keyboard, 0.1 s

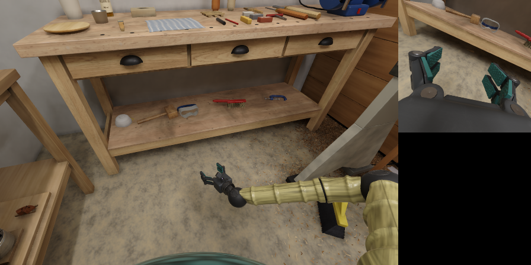R 62 816 583, -48 29 82, 86 -1 51, 96. Base. Head -2 42. Camera 1091, 0 67 74, 100 0 0

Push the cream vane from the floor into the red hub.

> a2 r1 q1
